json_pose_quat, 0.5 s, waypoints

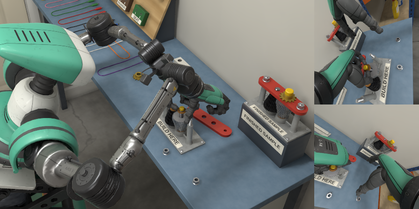R 609 -270 174, 0 0 -100, 99 14 0, 96, tips 15 -12 123, 23 106 124, 6 107 125, -10 40 66, -22 39 60. L 577 -172 106, 1 -3 -100, -80 61 -2, 12, tips 18 -28 107, 17 -65 108, 6 -45 65, -10 -42 57, -22 -41 52. Base. Camera 206 -1052 1001, 23 70 -67, 95 -31 1
{"right": {"position": [0.609, -0.270, 0.174], "rotation": [0.002, -0.657, -0.754, 0.001], "gripper": 0.096, "thumb": [0.015, -0.012, 0.123], "index": [0.023, 0.106, 0.124], "middle": [0.006, 0.107, 0.125], "ring": [-0.010, 0.040, 0.066], "little": [-0.022, 0.039, 0.060]}, "left": {"position": [0.577, -0.172, 0.106], "rotation": [0.000, 0.444, -0.896, 0.014], "gripper": 0.012, "thumb": [0.018, -0.028, 0.107], "index": [0.017, -0.065, 0.108], "middle": [0.006, -0.045, 0.065], "ring": [-0.010, -0.042, 0.057], "little": [-0.022, -0.041, 0.052]}, "base": [0.000, 0.000, 0.000]}

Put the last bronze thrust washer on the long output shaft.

{"right": {"position": [0.608, -0.270, 0.174], "thumb": [0.015, -0.010, 0.124], "index": [0.023, 0.103, 0.125], "middle": [0.006, 0.104, 0.125], "ring": [-0.010, 0.041, 0.066], "little": [-0.021, 0.040, 0.060]}, "left": {"position": [0.577, -0.172, 0.099], "gripper": 0.000, "thumb": [0.018, -0.032, 0.105], "index": [0.018, -0.061, 0.107], "little": [-0.021, -0.041, 0.053]}}
